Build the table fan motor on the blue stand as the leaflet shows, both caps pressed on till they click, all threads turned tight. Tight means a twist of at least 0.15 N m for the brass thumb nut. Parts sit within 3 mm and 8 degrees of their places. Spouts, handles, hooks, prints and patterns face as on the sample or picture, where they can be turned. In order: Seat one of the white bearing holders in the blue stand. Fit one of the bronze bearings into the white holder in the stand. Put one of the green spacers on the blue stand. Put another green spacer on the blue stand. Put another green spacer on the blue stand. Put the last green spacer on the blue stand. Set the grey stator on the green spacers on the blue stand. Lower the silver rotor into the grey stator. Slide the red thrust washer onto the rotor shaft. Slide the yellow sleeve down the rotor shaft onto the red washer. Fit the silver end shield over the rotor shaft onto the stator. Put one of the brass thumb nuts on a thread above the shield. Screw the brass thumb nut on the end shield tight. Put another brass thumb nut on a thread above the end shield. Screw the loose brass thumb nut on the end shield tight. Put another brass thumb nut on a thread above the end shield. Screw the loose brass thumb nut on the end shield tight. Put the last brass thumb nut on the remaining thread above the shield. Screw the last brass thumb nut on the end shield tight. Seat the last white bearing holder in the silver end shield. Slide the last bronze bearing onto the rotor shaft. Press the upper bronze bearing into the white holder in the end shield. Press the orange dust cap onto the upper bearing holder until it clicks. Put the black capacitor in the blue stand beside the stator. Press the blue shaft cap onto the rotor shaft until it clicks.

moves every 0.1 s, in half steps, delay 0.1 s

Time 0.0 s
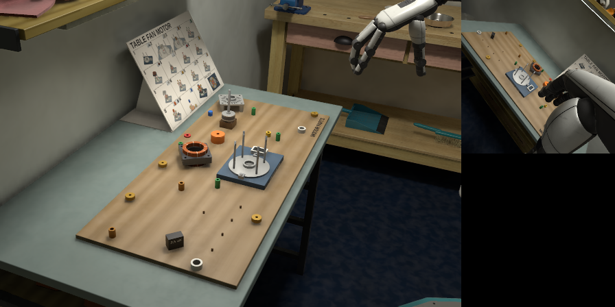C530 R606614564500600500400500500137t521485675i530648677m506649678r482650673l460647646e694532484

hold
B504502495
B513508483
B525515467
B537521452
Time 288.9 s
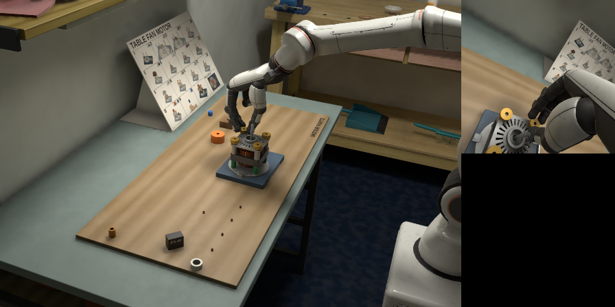C530 R515657558499600500420500560012t519550676i533582677m509584678r486561579l469559572e633571492

R502500506499498498500t500499500i500501500m500501500
Rt500499500r501500500l499500500
Rt500499500i500502500m500502500
Rt500499500i500503500m500503500
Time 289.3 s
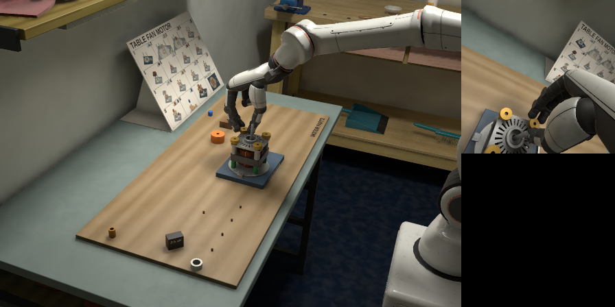C530 R515657559500600499419500558016t518547677i533583677m509585678r486561579l468559572e632571493

Rt500497500i500505500m500504500
Ri500505500m500502500r499500500l501500500
Rt500498499
Rt501499500i500501500r499498503l502498503
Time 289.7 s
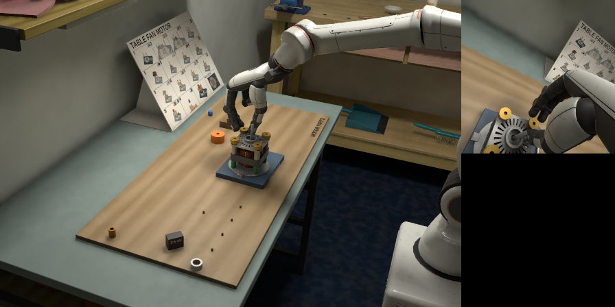C530 R515657559500600499419500558023t518544677i533587677m509589678r487561579l468559572e632571493

Rt502500500r500497509l501499503
Rr500499507l501497508
R502494499t502498500i500502501m500503500r500499504l501499505
R502480499r500500503l502497505
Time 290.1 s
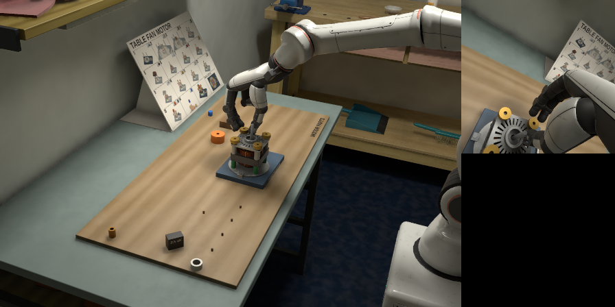C530 R515657559500600499419500558024t520544677i533589677m509589678r486558587l469557578e632571493

R501460497l501498504
R499440488i500501500r500500503
R498430482r500500503
R497440478r500500503l500501502
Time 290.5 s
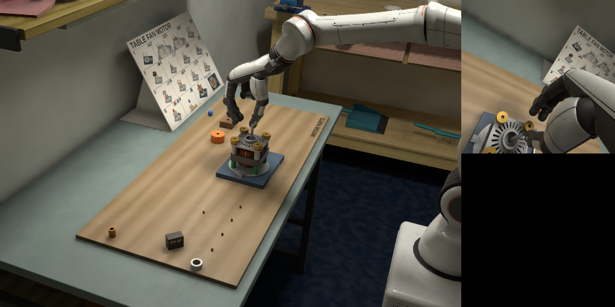C530 R515649558500600499419500558028t521542676i533591678m509591678r486558590l470554582e634571492

R496458476500498500500r500500503
R494470473
R493472466500498500500
R488474443500496500500
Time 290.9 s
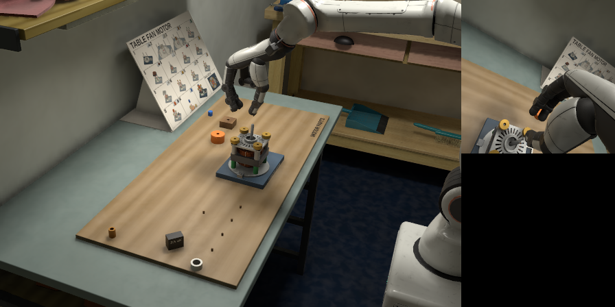C530 R514639553500600500418500558029t521542676i534591678m509591678r486558593l470555584e636570490

R483476422500496500500
R478486404500496500500
R478496397500494500500
R476508395
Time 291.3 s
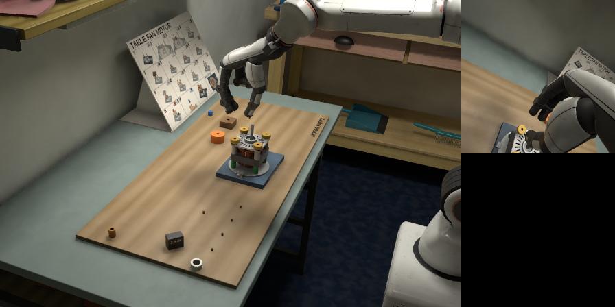C530 R510634537499600500417499556029t521542676i534591678m509591678r486558593l470555584e638570488

R476516395498494501500
R476524395
R478526397498494501500
R479532398497494499500
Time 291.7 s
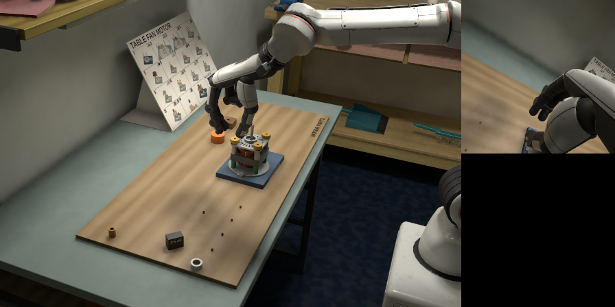C530 R505638514499600501415499553029t521542676i534591678m509591678r486558593l470555584e639570488

R477534399497494499500
R478538401498494501500
R478538401
R478542401498496501500
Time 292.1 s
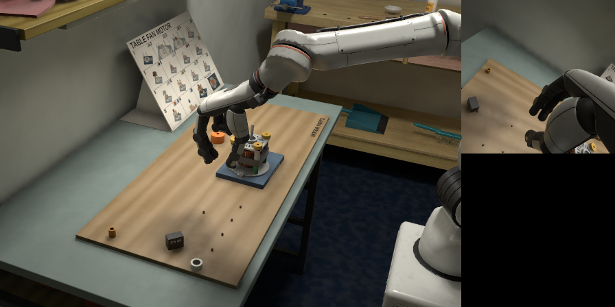C530 R500645492499600501413499549029t521542676i534591678m509591678r486558593l470555584e634570487

R478542404498494501500
R479544405498494501500
R480546407497494502500
R482546413
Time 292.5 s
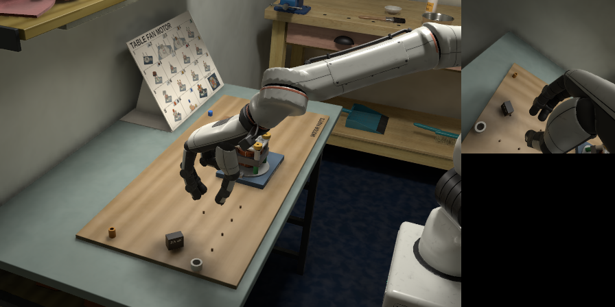C530 R495655470499600501411498546029t521542676i534591678m509591678r486558593l470555584e626572484

R482542425498496501500
R488534443
R493526466
R497512485
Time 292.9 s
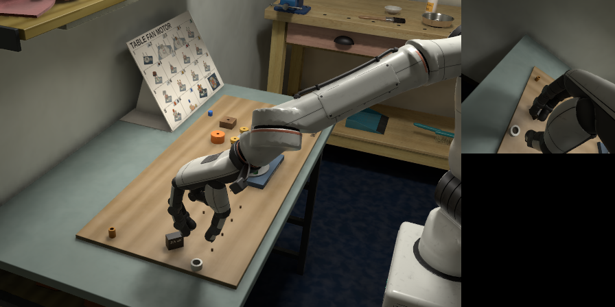C530 R491664454499600501410498544029t521542676i534591678m509591678r486558593l470555584e617574479

R501500497498498501500
hold
hold
hold
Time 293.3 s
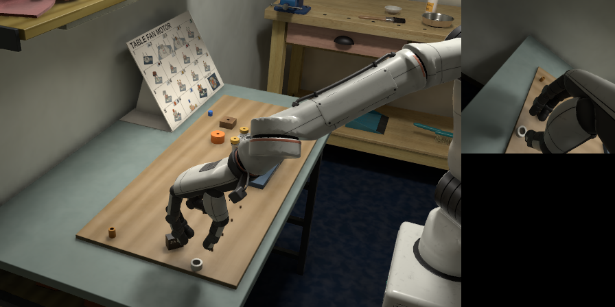C530 R490666451498600501410498543029t521542676i534591678m509591678r486558593l470555584e616574478

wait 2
R502498503
hold
R501498502
hold
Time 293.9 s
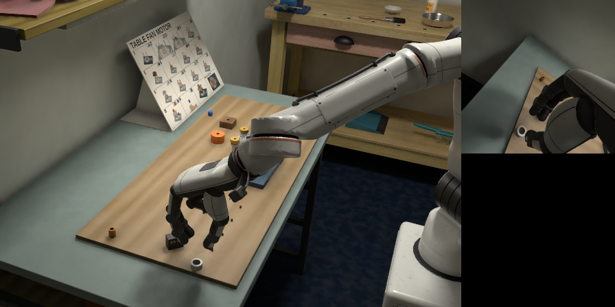C530 R490666452498600500410498543029t521542676i534591678m509591678r486558593l470555584e616574478

hold
R501514502
R503532501
R503552501
R504558502t500502500i500497500m500497500
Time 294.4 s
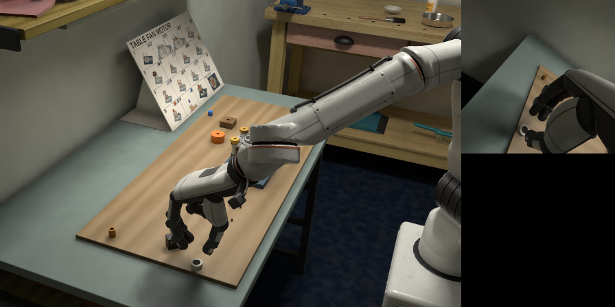C530 R490671452499600500410498543029t521542676i534591678m509591678r486558593l470555584e615574478

R501550502t500505500i500494500m500495500
R501532502m500495500
R503516501t500504500i500494500m500495500
Rt500504500i500494500m500495500
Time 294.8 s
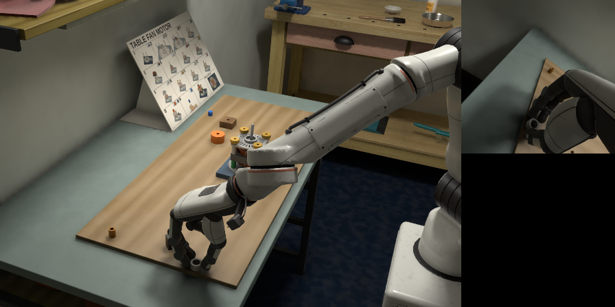C530 R490681452499600500410498543018t521546676i534585678m509586678r486558593l470555584e612576476

Rt500499500i500494500m500499500
R501498502t500504499i500498499m500499499
Rt501509497i499498498m500498498r500500497l501501497
Rt501511497m500497498r500500496l501501496
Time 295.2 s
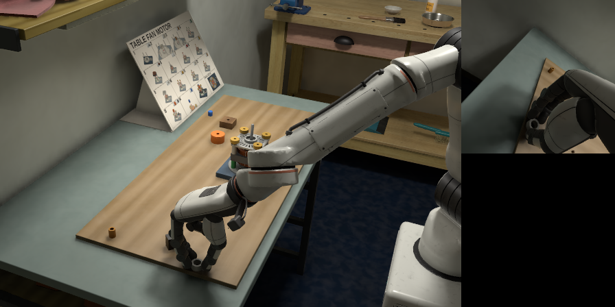C530 R490680452498600500410498543017t521546677i534582678m509585678r486558593l470555584e612576476

Rt501507498m500498499r500500496
Rt501507498i499496499m500497499r500500496l501501496
Rr500500496
Ri499495499m500496499r500501496l501501497
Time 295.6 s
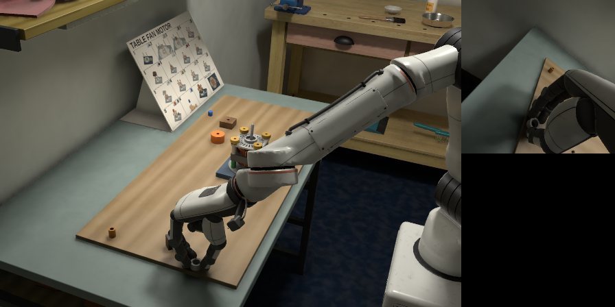C530 R490681452498600500410498543015t521548676i534584678m509585677r486558588l470557579e612576476

R503496501t501508498r500501496l500501497
R503486505r499501496l500501497
R504476509i499495498r499501496l500501497
R507472517t501509498m500496498r499501496l500501497
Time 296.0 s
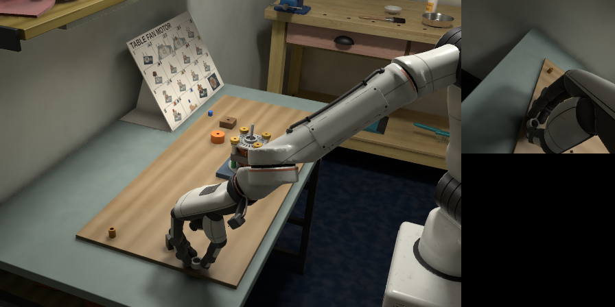C530 R490679452498600500410498543015t521548676i534583678m509584678r486559583l470558575e612576477

R510474525l500501498
R516470545r500502498
R521464566t501510497
R525458582500498500500
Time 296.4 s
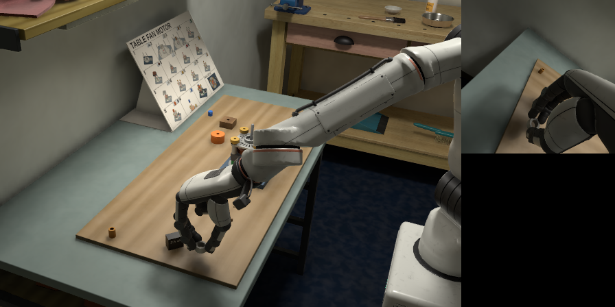C530 R493673460498600500410498543015t521547676i533583678m509584677r486560580l469559573e617574480

R529458589t502511497i499494498m499495498
R530458593
R531460595
R531462595502498499500
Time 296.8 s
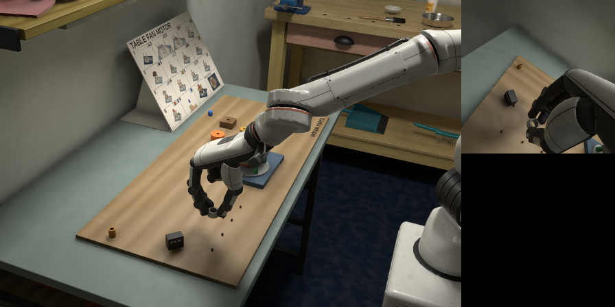C530 R499664479498600500409498542015t521548676i534583678m508584677r486561580l469559573e628571485

R531462595
R530462596
R530464596502500499500
R531466595
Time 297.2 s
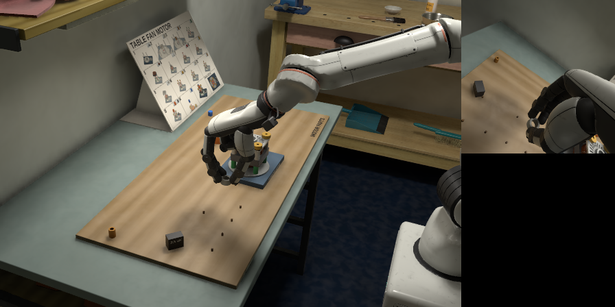C530 R505656500498600500409498541015t522548676i534583678m508584677r486561580l469559573e638570488

R532466597
R532468597502498499500
R531468598
R530470596
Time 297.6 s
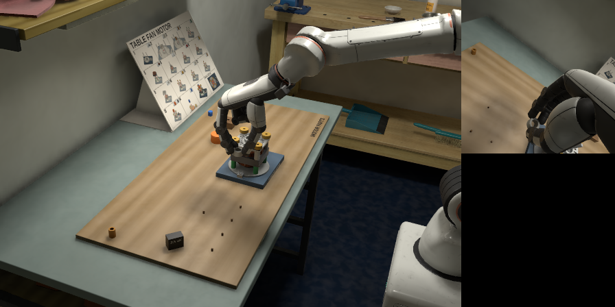C530 R512649521498600500408498540015t522548676i534583678m508584677r486561580l469559573e644570487

R530470596
R529474589
R525480580503498498500
R519488560
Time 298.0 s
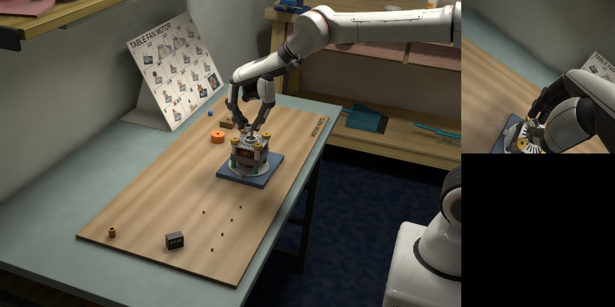C530 R518643540498600500408498540015t522548676i534583678m508584677r486561580l469559573e643570486

R514494541
R507498522
hold
hold
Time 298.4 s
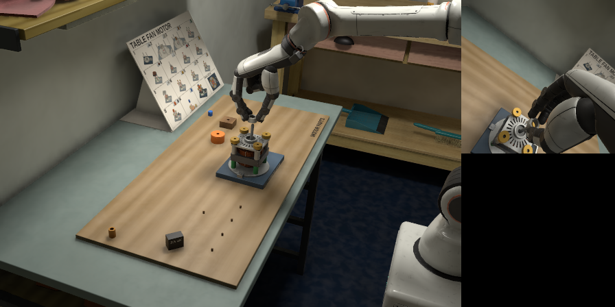C530 R520642548499600501408499539015t522548676i534583678m508584677r486561580l469559573e642570487

Rt500511497
hold
R502498499501500502500
R502506499499500498500
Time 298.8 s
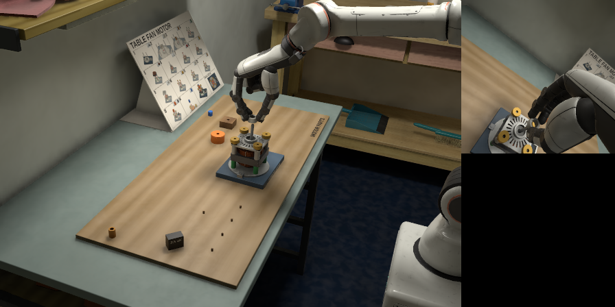C530 R520642548499600502408499539014t521548676i534583678m508584677r486561580l469559573e642570487

R500520500497500495500
R497532502494500492500
R497538502494502487500
R498536501494502487500
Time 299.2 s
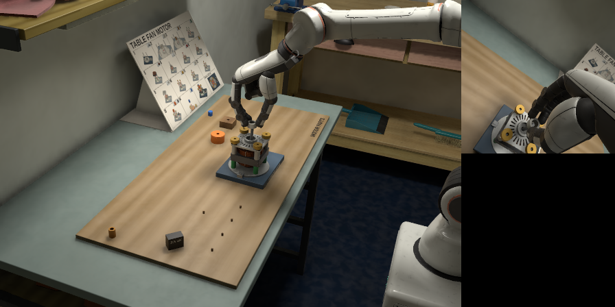C530 R520647548504600499408504539014t521548676i534583678m508584677r486561580l469559573e639570489

R498534501495500489500
R500524500495500493500
R500514500
R500508500
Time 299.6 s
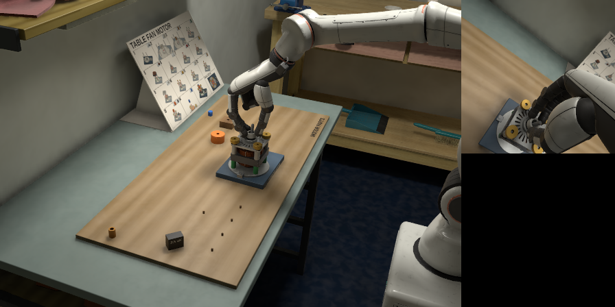C530 R519654548511599495409512539014t521548676i534583678m508584677r486561580l469559573e633571492

R498504501
R500502500503500505500
R504502499506500513500
R508500497507498517500
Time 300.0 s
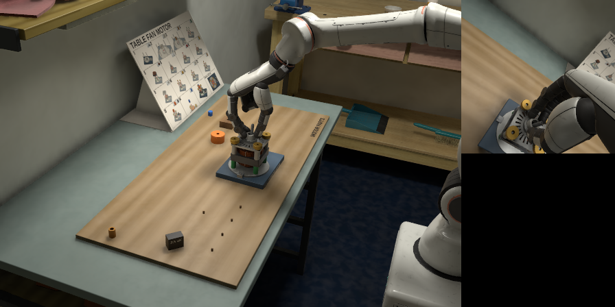C530 R519655548507600497408507540014t520548676i534582678m508584677r486561580l469559573e635570491

R508500497507500517500
R508500497506500513500
R504500499503500508500
hold
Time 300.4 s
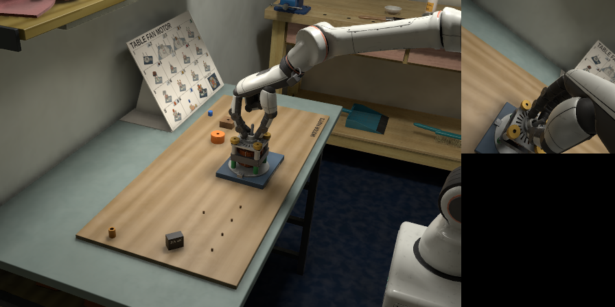C530 R520655548498600501408497539014t520548676i534583678m508584677r486561580l469559573e640570488

hold
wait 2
Rt502512497
R502502499
hold
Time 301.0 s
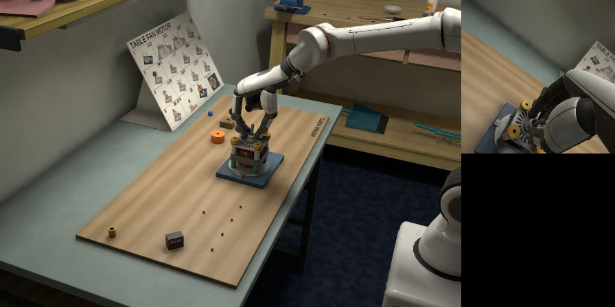C530 R520655548497600501408497539014t521548676i534583678m508584677r486561580l469559573e641570488

hold
Rt501509498i499496499m500497499
Rt500503500i500499500m500499500
R502498499t500499500i500501500m500501500
Rt500499500i500501500
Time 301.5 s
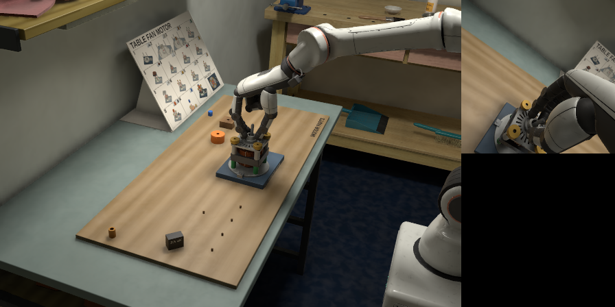C530 R520655548497600501408497539016t521547677i534583678m508584677r486561580l469559573e641570488

R500500500t500498500i500502500m500502500
Rt500498500i500502500m500502500
Rm500503500
hold
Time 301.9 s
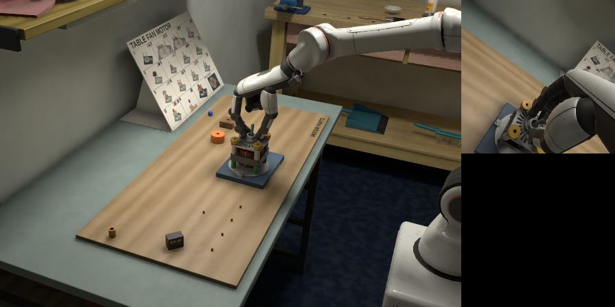C530 R520655548497600501408497539020t520545677i534586678m508586677r486561580l469559573e641570488

Rm500502500
hold
Rm500500501
Ri500502500r500498503l500499502
Rt501500500m501500500r500497509l500499505
Ri500502500r500499507l500498504
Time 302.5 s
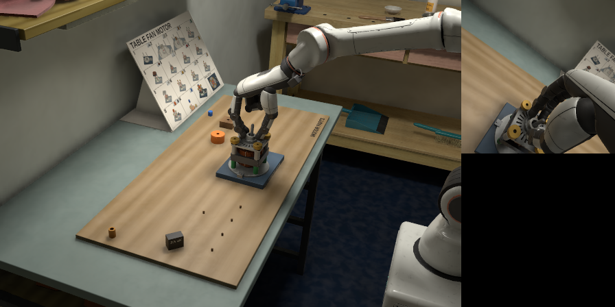C530 R520655548497600501408497539022t520544677i534587678m508588678r486559581l469559574e641570488

Rm500501500r500499504l501498507
Ri500501500r500500503
Rl501499505
Rr500500503l501499503
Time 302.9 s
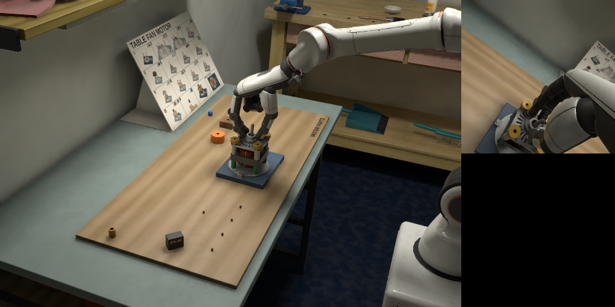C530 R520655548497600501408497539023t521544677i534588678m508588678r486558589l469556581e641570488

Rr500500503
R503498501r500500503l500500502
R503492501501500502500r500500503l500500501
R504484499t500503500i500497500m501498500
R504482499502500503500t500505500i500495500m501496500r500499501
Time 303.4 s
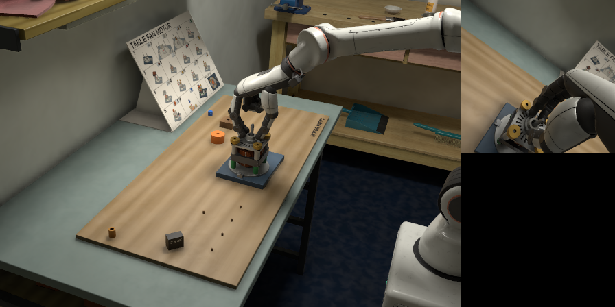C530 R520655548497600501408496539023t521544677i534589678m508589678r486558593l469556584e641570487

R503484501t500505500m500495500
R503490501501500502500t500505500i500495500m500495500
Rt500504500i500495500m500495500
Rt500502500i500499500m500499500
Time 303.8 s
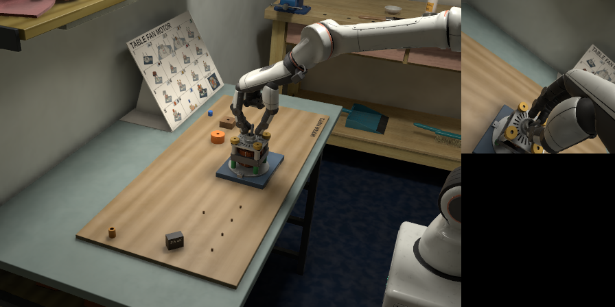C530 R520652548495600502408494539013t521550677i534584678m509584678r486557594l470555584e643570486

Rt501507498i499496499m500497499r500501498l501500498
Rt500501500i500499500m500499500r500501500l501500500
Rt500507498i499496499m500496499r500500498l500500499
Rt501511496i499494498m499494498r500500496l500501497
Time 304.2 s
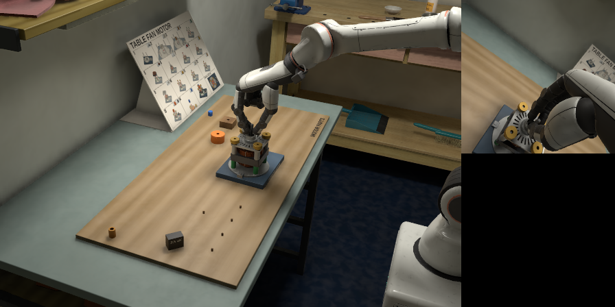C530 R520652548495600502408494539004t522555676i533579678m509580677r486557593l470555583e643570486

Rt500498501i500500501m500500501r500500501l500500501
Rt499495502i501502501m500502501
Rt499493502i501503501
Rt500497501
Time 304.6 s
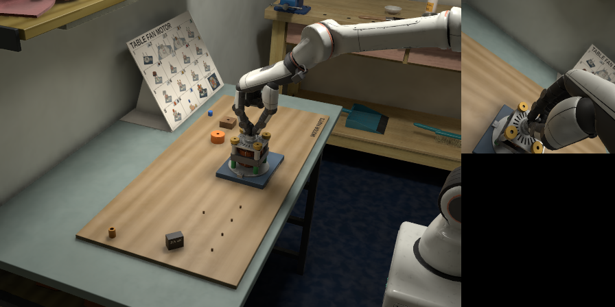C530 R520652548495600502408494539004t521554677i534579678m509579678r486557593l470555584e643570486

R502502499t500499500
R502506499t500501500
R503508501499500503500
R503508501
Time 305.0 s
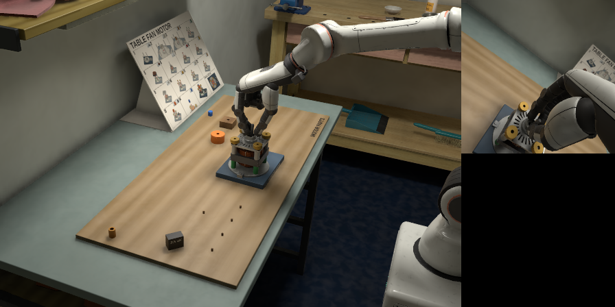C530 R520653548495600502408494539006t521552677i534580678m509580678r486557594l470555585e643570486

R503508501503500505500
R503510498505500507500
R506510498503500508500m500501501
R506508498503500508500
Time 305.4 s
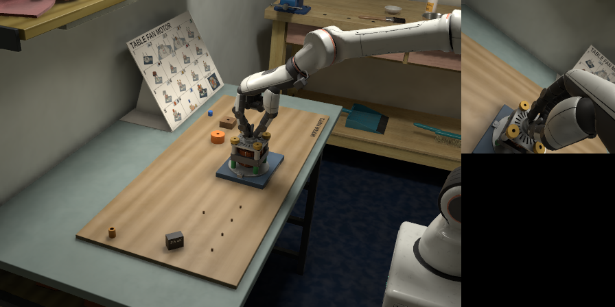C530 R520654548490599504409489539005t521553677i534580678m509579677r486557594l470555585e645570485

R504508499
hold
hold
R500498500t500495500i500505500m500507502
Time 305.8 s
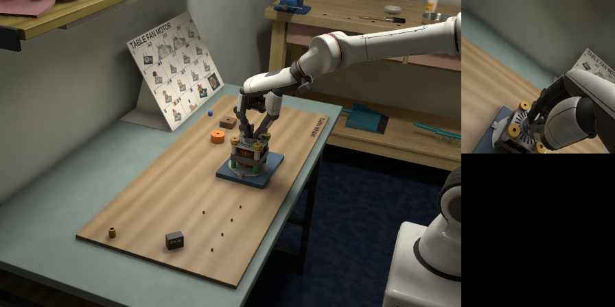C530 R521654548487599506409486539005t521553677i534580678m509579677r486557594l470555585e646570484

R500486500498500497500t500492499i500506500m500510502
R498472501495500493500m500511501
R498464501495500489500t500497500m500503499
R498468501495500489500m500498499
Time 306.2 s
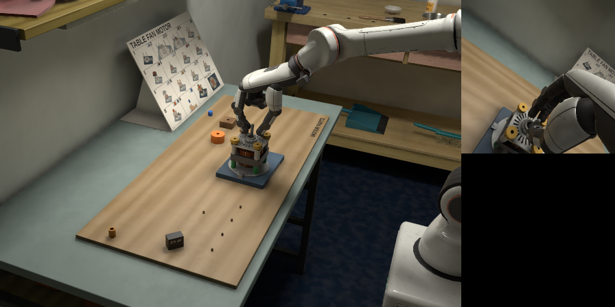C530 R521651548491600504409490539020t521546676i534585678m509589679r486557594l470555585e646570485

R498476501496500491500
R501486502t500501500
hold
hold
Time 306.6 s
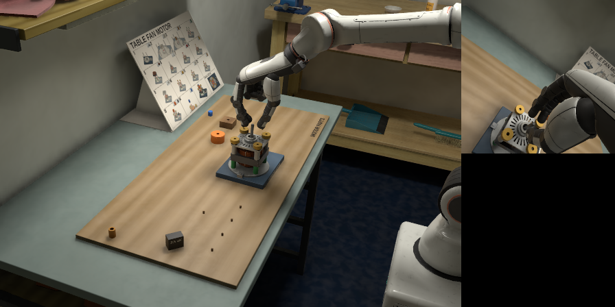C530 R521647548496600501408496539019t521546677i534586678m509586678r486557594l470555585e643570486

R500498500
R499498498
R490490490
R478484479
R458490461
R442502443
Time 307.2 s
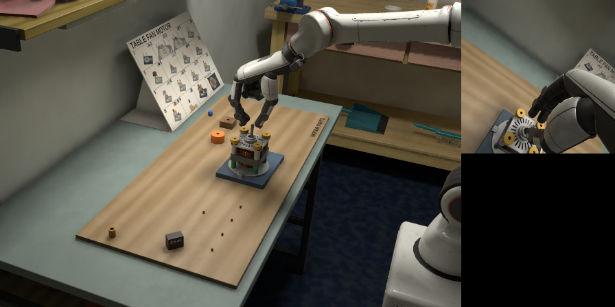C530 R518645546496600501408496539018t521547677i534586678m509586678r486557594l470555585e643570487

R429508432500498500500
R427514429
R423516427
R426518427
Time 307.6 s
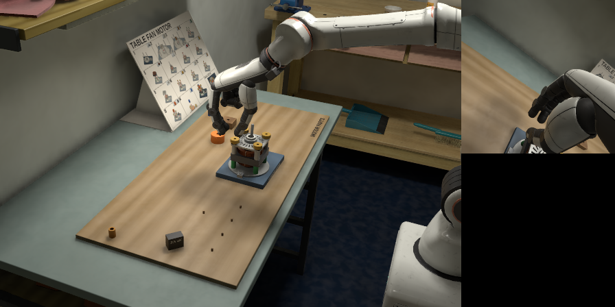C530 R502647530497600502408497539018t521547677i534586678m509586678r486557594l470555585e632571490

R425520426498498501500
R425520426
R424520428499498503500
R427520429
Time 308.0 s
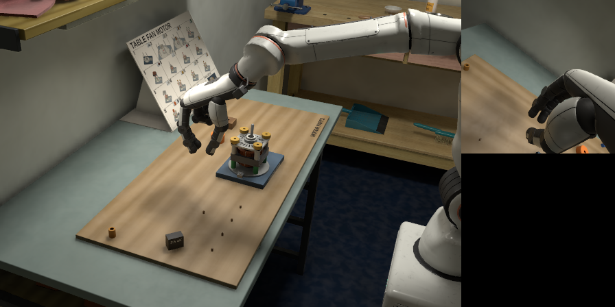C530 R487651516498600501408498538018t521547677i534586678m509586678r486557594l470555585e622572491

R427522429
R427522429
R426522427499498503500
R426520427
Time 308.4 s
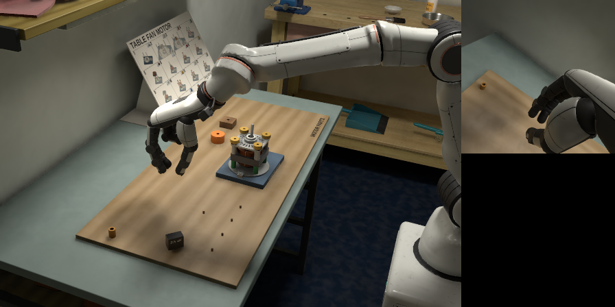C530 R470656500498600501407497538018t521547677i534586678m509586678r486557594l470555585e607577489

R425522430
R426522432
R433520434
R442516443499498503500
